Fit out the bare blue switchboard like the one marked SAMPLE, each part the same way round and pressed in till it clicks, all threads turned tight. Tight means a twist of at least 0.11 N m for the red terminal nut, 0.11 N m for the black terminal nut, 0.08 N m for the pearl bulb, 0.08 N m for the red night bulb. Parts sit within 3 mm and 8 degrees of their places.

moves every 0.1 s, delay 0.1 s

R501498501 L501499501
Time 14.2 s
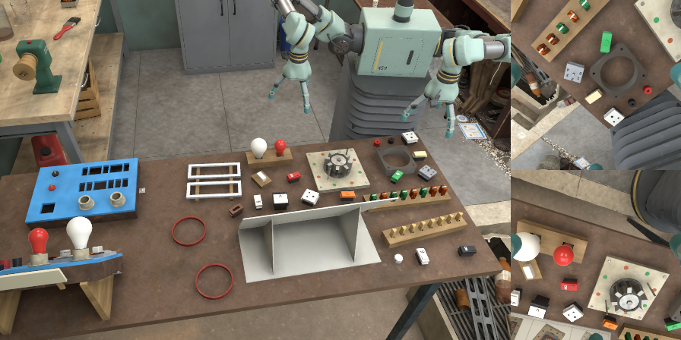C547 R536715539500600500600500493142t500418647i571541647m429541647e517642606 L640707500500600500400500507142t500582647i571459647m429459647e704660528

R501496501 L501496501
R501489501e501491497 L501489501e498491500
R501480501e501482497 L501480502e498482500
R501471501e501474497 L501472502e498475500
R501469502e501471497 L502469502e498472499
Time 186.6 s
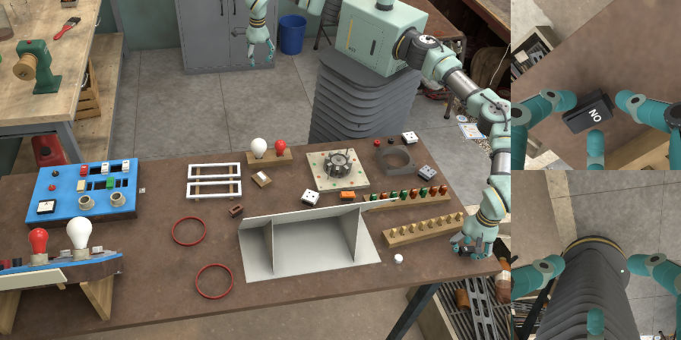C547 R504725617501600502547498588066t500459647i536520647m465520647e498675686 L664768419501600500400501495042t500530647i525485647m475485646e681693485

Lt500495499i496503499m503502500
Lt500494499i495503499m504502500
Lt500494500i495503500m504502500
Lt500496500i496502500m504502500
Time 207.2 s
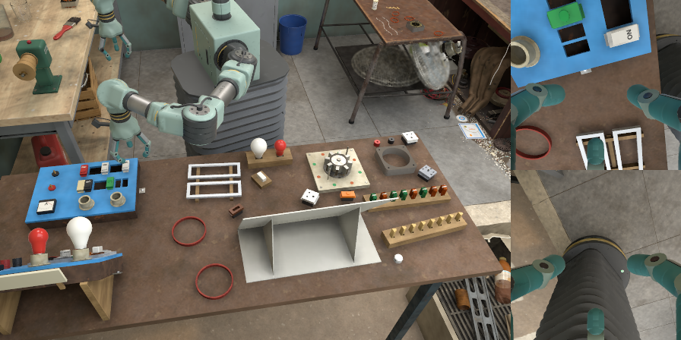C547 R359726626501600501568498574066t500459647i536520647m465520647e371675694 L407731489501600501463499593066t500541647i536480647m465479647e471676457

L538482511
L521490506500503499500
hold
hold
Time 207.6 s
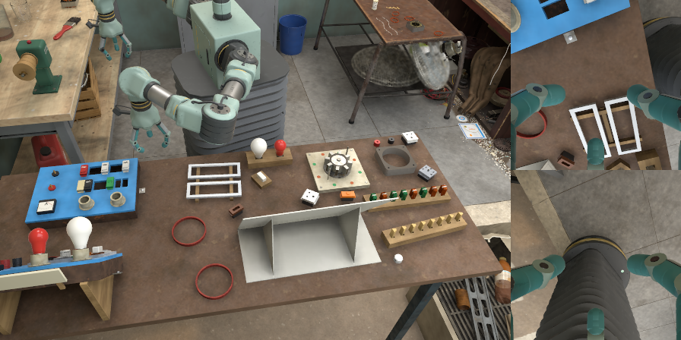C547 R359725626501600501568498574066t500459647i536520647m465520647e371675694 L418726492501600501468499595066t500541647i536480647m465479647e478674456

hold
hold
hold
B499501506
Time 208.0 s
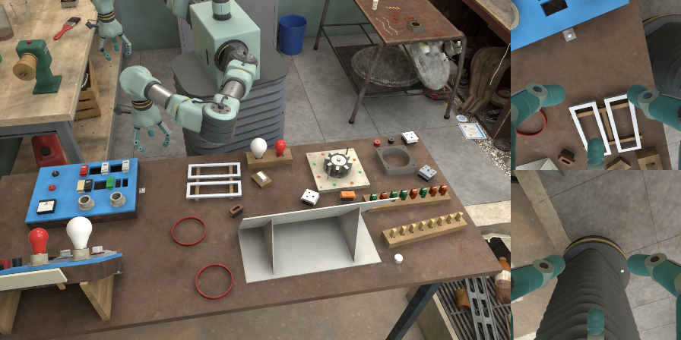C547 R359726626501600501568498574066t500459647i536520647m465520647e371675694 L418726492502600501468500595066t500541647i536480647m465479647e478674456

B496503516
B493505528
B491507539
B489508550
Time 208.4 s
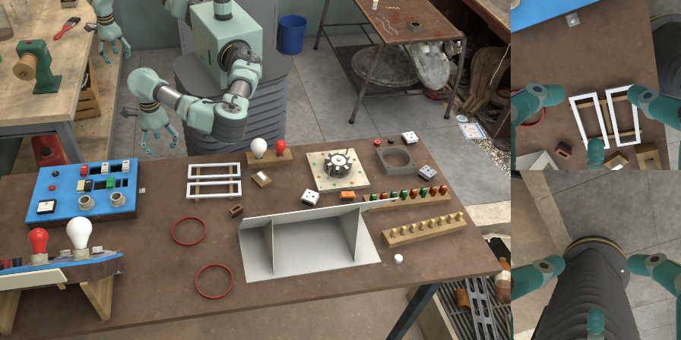C547 R360726617501600501562498579066t500459647i536520647m465520647e367675685 L429726488502600501461500592066t500541647i536480647m465479647e491674456

B486510559
L501499500 B484511567
B483512573
B482512578
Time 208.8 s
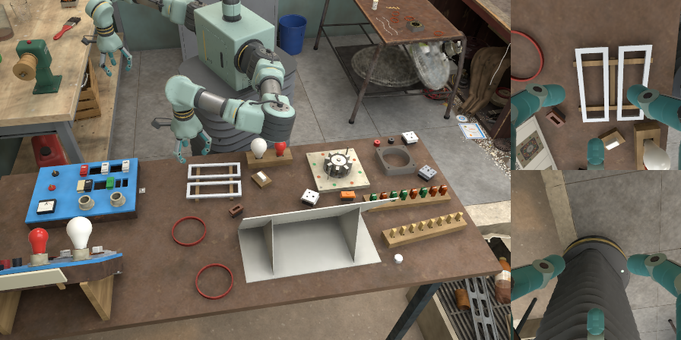C547 R367726592501600502546498589066t500459647i536520647m465520647e361675661 L459726479501600501444500583066t500541647i536480647m465479647e526674460

B481513580
B481513581
B482512579
B482512577
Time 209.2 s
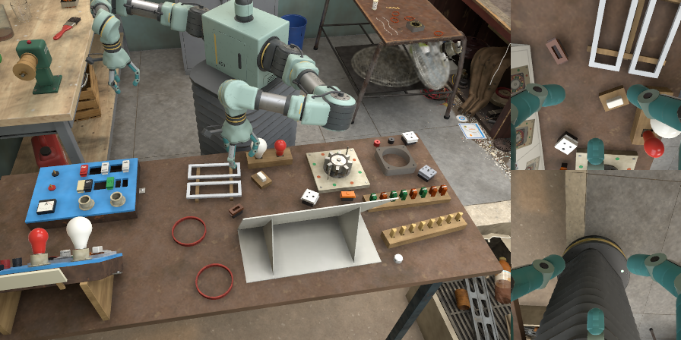C547 R381725565500600502524498597066t500459647i536520647m465520647e359675631 L497726477501600502426499568066t500541647i536480647m465479647e567674473

B483512572
B485511565
B487509557
B489508548
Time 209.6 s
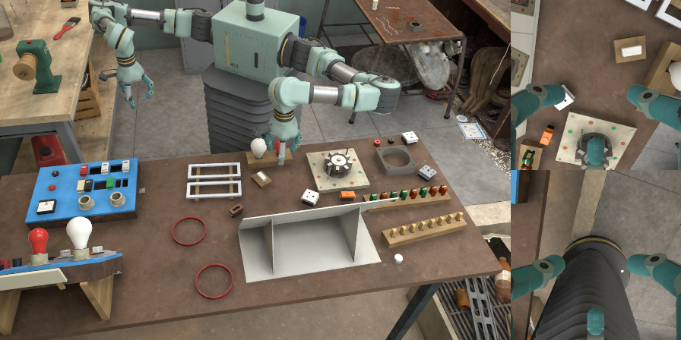C547 R398725546500600502504498600066t500459647i536520647m465520647e363675606 L529726482500600502415499552066t500541647i536480647m465479647e597674492

B491506538
B494504526
B497502514
B499502507
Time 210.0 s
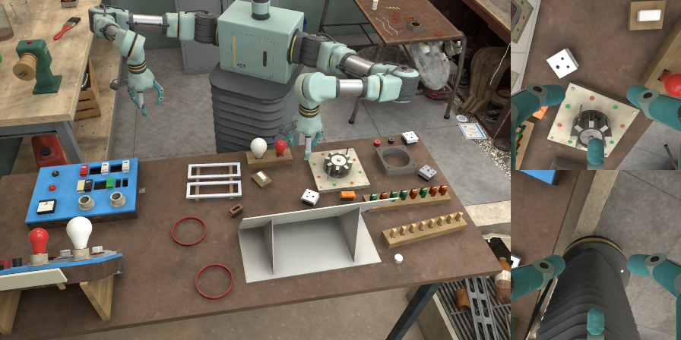C547 R406725539500600502496498600066t500459647i536520647m465520647e366675595 L542726486500600502411499545066t500541647i536480647m465479647e609674502

B500503510
B499506521
B499510534
B498513545
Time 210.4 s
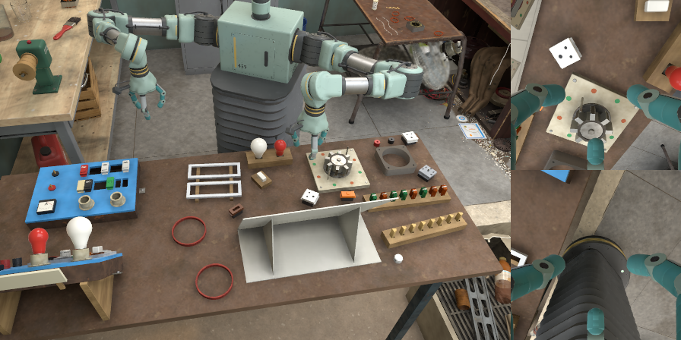C547 R410726532500600502490498600066t500459647i536520647m465520647e369675586 L549726488501600502408500540066t500541647i536480647m465479647e617674507

B497516554
B497518563
B497520570
B496521575
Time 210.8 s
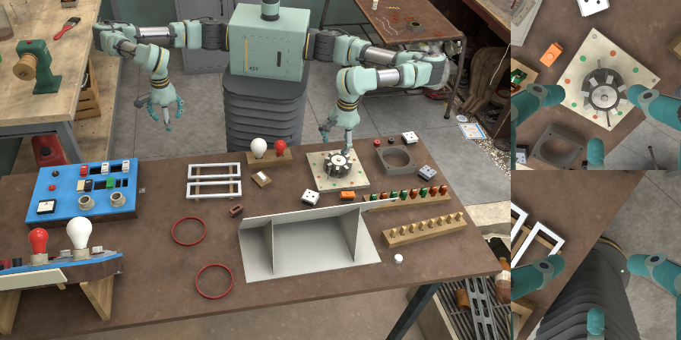C547 R433726515499600502473498596066t500459647i536520647m465520647e381675560 L578726495500600502403500522066t500541647i536480647m465479647e640674527

B495522578
B495522580
B495522580
B496522578
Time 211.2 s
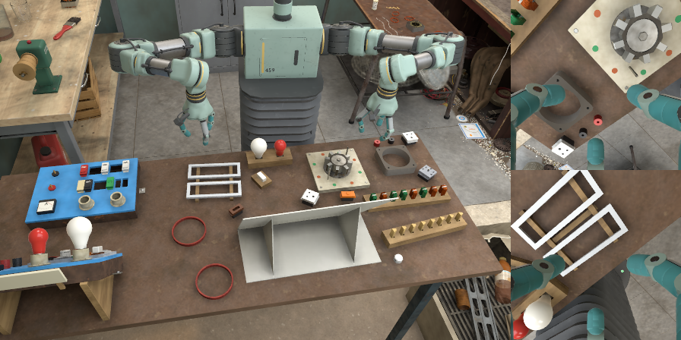C547 R465726499499600502451498587066t500459647i536520647m465520647e404675531 L610726513499600502400500499066t500541647i536480647m465479647e663674558

B496521574
B497520568
B497517561
B497515552
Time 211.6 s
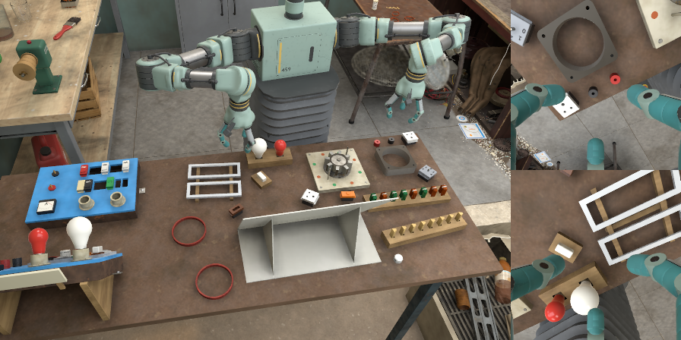C547 R496725491498600501434498575066t500459647i536520647m465520647e429675510 L635726534499600502402499479066t500541647i536480647m465479647e678674589

B498512542
B499509530
B499505519
hold
